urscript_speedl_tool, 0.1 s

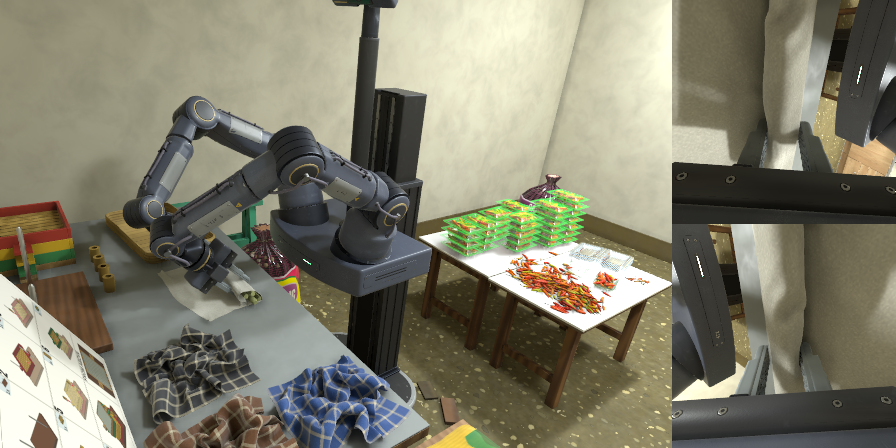R -278 579 1084, 55 71 44, -56 70 -44, 31. L -187 579 967, 55 71 44, 56 -71 44, 31. Base. Camera 1390, 3 39 92, 100 -7 0

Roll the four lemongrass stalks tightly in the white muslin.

speedl(in_tool([-0.005, -0.006, -0.003, 0.57, 0.02, -0.02]), a=5) # right
rq_move(183) # right
speedl(in_tool([-0.002, 0.010, -0.001, -0.53, -0.02, -0.04]), a=5) # left
rq_move(184) # left
set_base([0.000, 0.000, 0.00])
